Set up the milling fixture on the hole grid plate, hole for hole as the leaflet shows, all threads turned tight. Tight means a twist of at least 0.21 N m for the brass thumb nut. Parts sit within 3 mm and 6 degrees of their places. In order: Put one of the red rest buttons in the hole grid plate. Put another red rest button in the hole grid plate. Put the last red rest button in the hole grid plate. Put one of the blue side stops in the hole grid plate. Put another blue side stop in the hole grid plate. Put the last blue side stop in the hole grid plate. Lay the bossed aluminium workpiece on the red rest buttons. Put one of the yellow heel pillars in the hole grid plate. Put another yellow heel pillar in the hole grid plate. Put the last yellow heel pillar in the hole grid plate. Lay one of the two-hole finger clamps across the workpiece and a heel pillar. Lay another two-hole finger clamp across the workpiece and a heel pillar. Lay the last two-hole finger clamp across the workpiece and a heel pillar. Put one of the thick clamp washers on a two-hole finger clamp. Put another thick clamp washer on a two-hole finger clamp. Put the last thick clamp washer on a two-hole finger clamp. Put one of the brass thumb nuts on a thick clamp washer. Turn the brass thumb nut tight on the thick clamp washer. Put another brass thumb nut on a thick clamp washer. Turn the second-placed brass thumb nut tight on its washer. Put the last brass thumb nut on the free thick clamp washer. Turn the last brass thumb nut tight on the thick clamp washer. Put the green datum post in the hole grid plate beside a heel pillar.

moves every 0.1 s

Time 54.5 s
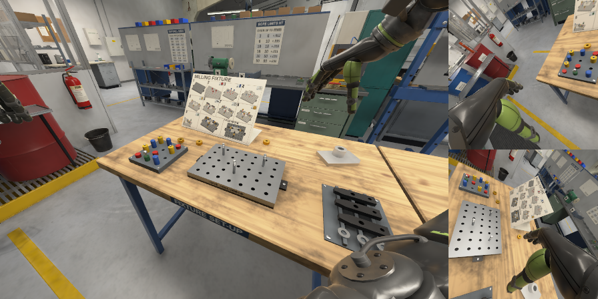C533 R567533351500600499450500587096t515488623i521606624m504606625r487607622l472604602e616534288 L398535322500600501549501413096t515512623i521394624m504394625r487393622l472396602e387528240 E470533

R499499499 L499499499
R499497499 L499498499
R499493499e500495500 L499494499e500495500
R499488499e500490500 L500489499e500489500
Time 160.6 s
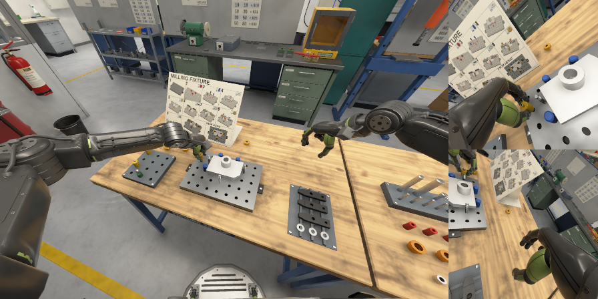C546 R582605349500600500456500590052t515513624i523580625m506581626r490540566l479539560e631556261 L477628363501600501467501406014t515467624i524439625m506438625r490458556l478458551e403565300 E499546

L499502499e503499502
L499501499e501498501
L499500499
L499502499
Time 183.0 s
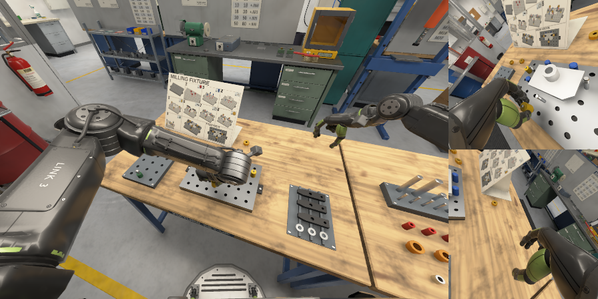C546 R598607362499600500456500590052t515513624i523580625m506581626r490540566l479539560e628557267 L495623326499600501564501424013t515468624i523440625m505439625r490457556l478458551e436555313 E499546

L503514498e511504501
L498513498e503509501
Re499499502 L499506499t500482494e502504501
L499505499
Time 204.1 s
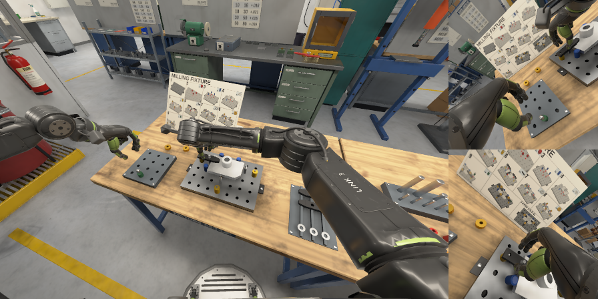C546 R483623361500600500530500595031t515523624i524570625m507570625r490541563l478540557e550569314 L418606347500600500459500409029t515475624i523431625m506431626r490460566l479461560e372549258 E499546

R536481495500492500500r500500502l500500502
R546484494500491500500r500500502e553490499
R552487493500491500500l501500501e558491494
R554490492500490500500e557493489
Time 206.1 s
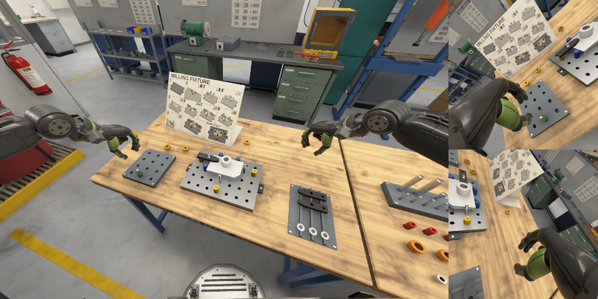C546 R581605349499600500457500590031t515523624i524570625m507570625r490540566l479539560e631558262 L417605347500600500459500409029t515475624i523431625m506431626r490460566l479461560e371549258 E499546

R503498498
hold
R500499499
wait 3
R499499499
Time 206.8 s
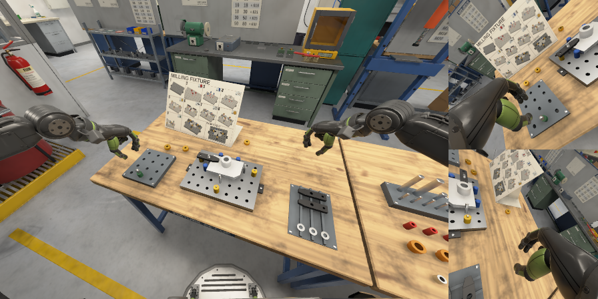C546 R582605349499600500456500590031t515523624i524570625m507570625r490540566l479539560e632558262 L417605347500600500459500409029t515475624i523431625m506431626r490460566l479461560e371549258 E499546

hold
R499499499
hold
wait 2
B500502497
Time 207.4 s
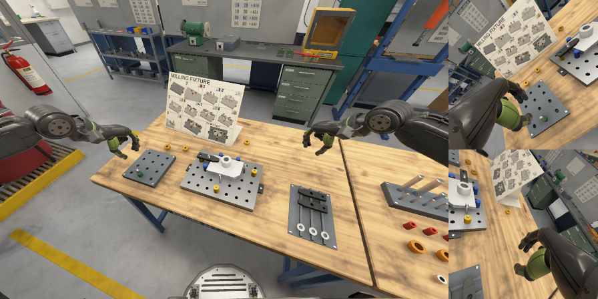C546 R582605349499600500456500590031t515523624i524570625m507570625r490540566l479539560e631558262 L417605347500600500459500409029t515475624i523431625m506431626r490460566l479461560e371549258 E499546

B499509489
B498518477
R497498498500500499500 B497528465
R495497498 B497536455
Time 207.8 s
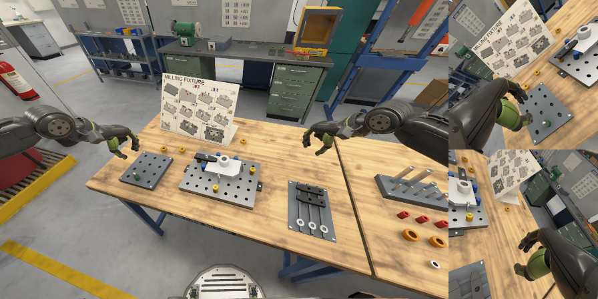C546 R581605349499600500456500590031t515523624i524570625m507570625r490540566l479539560e630558262 L416605347500600500459500409029t515475624i523431625m506431626r490460566l479461560e369549257 E499546

B497544445
B496550437
B496554431
B497557427
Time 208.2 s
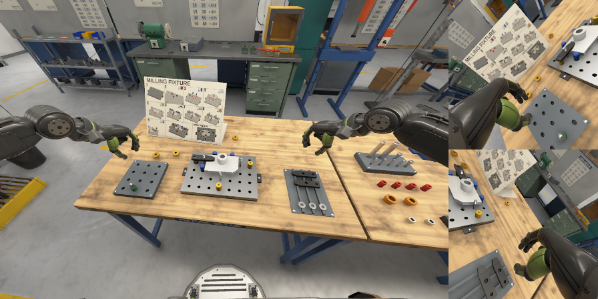C546 R582605349500600500456500590031t515523624i524570625m507570625r490540566l479539560e631558263 L417605347500600500459500409029t515475624i523431625m506431626r490460566l479461560e371549258 E499546

B497559425
B497560425
B497558427
B497555431
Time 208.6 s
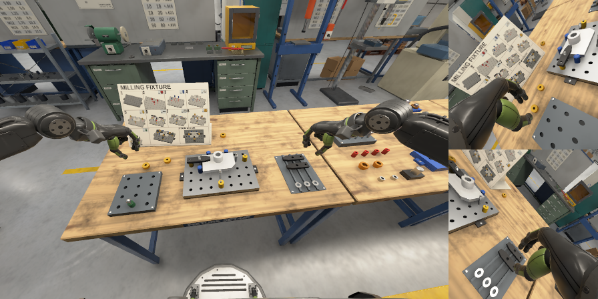C546 R582605350500600500456500590031t515523624i524570625m507570625r490540566l479539560e632558263 L417605347500600500459500409029t515475624i523431625m506431626r490460566l479461560e371549259 E499546

B497550436
B497544443
B497537453
B497529464
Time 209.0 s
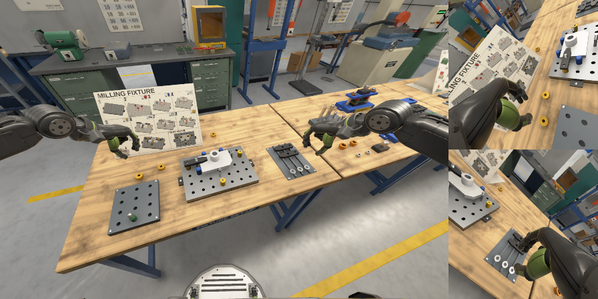C546 R582605349500600500456500590031t515523624i524570625m507570625r490540566l479539560e632558262 L417605347501600500459500409029t515475624i523431625m506431626r490460566l479461560e372549259 E499546

B498520475
B499510486
hold
hold
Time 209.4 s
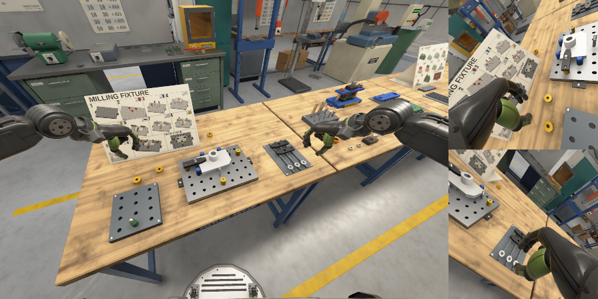C546 R583605349500600500456500590031t515523624i524570625m507570625r490540566l479539560e633558262 L418605347500600500459500409029t515475624i523431625m506431626r490460566l479461560e372549259 E499546

hold
hold
hold
hold
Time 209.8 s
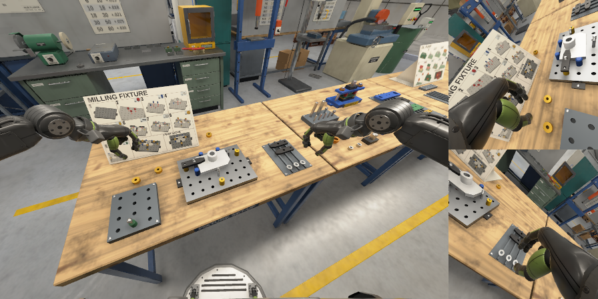C546 R582605349500600500456500590031t515523624i524570625m507570625r490540566l479539560e631558262 L417605347500600500459500409029t515475624i523431625m506431626r490460566l479461560e371549258 E499546

hold
hold
hold
R499503509
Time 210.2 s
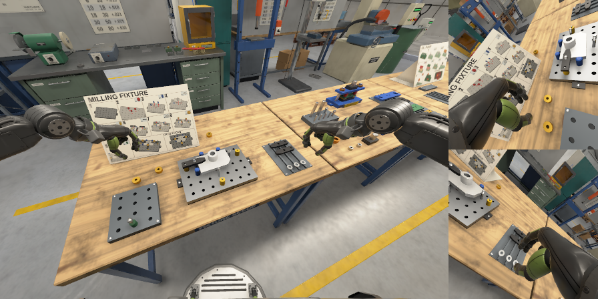C546 R582605349500600500456500590031t515523624i524570625m507570625r490540566l479539560e631558262 L417605347500600500459500409029t515475624i523431625m506431626r490460566l479461560e371549258 E499546

R497508520
R495514533
R494518542500501500500
R493521547
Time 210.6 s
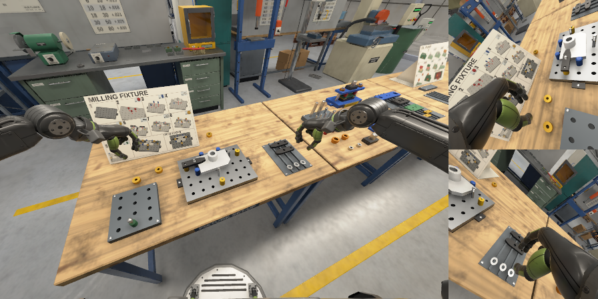C546 R580611363500600499457501590031t515523624i524570625m507570625r490540566l479539560e626560274 L417605347500600500459500409029t515475624i523431625m506431626r490460566l479461560e371549258 E499546

R494522549501501500500
R494522547e469511540
R494523544e466510538
R495525537501501499500
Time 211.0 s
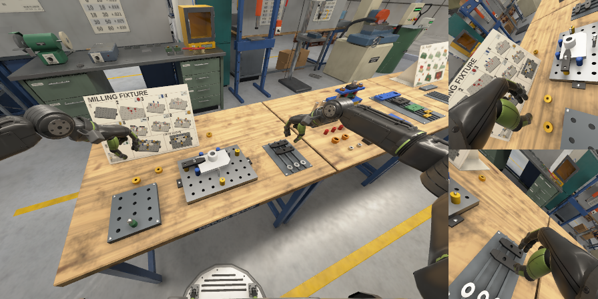C546 R577622384499600499457501590031t515523624i524570625m507570625r490540566l479539560e613565291 L417605347500600500459500409029t515475624i523431625m506431626r490460566l479461560e371549258 E499546

R497525529
R499521517
R500516507501501500500
R501510501
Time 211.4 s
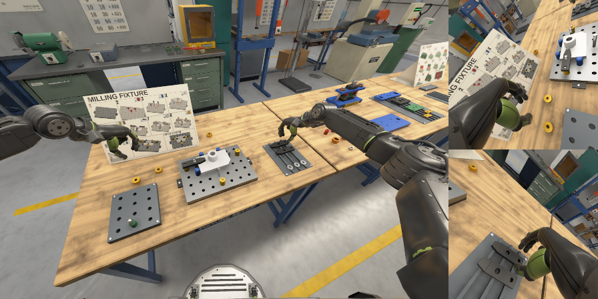C546 R576632393500600499458501591031t515523624i524570625m507570625r490541566l479539560e603570298 L417605347500600500459500409029t515475624i523431625m506431626r490460566l479461560e371549257 E499546

R501507499
R501503499
hold
hold
